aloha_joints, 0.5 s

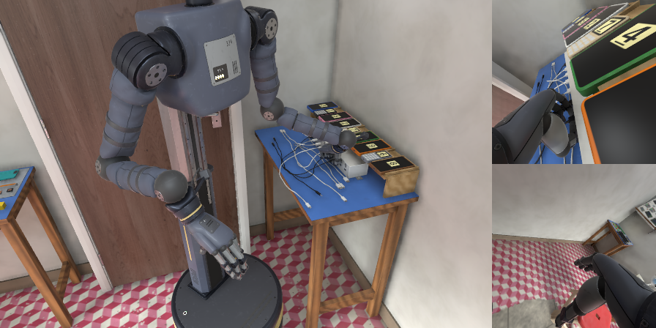R joints -28 13 17 131 29 -71 -14, 340 -301 209, 0 0 -100, 99 17 0, 96, tips 15 -12 123, 21 106 124, 4 106 125, -13 107 122, -28 104 102. L joints -5 14 18 73 -19 -98 133, 242 505 17, -3 11 -99, 87 -49 -8, 1, tips 16 -35 105, 19 -59 107, 7 -45 63, -10 -42 56, -22 -42 51. Torso joints 927. Base. Camera 752 -673 830, -55 64 -54, 78 62 -5
[-0.086, 0.241, 0.307, 1.281, -0.327, -1.712, 2.323, 0.01, 0.016, -0.035, 0.105, 0.019, -0.059, 0.107, 0.007, -0.045, 0.063, -0.010, -0.042, 0.056, -0.022, -0.042, 0.051, -0.481, 0.231, 0.296, 2.293, 0.498, -1.232, -0.242, 1.00, 0.015, -0.012, 0.123, 0.021, 0.106, 0.124, 0.004, 0.106, 0.125, -0.013, 0.107, 0.122, -0.028, 0.104, 0.102, 0.927, 0.000, 0.000, 0.000]

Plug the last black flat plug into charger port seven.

[-0.066, 0.255, 0.310, 1.253, -0.326, -1.702, 2.317, 0.00, 0.022, -0.055, 0.094, 0.022, -0.041, 0.096, 0.007, -0.044, 0.064, -0.010, -0.042, 0.056, -0.021, -0.041, 0.052, -0.476, 0.228, 0.290, 2.294, 0.489, -1.236, -0.238, 1.00, 0.015, -0.012, 0.123, 0.021, 0.106, 0.124, 0.004, 0.106, 0.125, -0.013, 0.107, 0.122, -0.028, 0.104, 0.102, 0.927, 0.000, 0.000, 0.000]
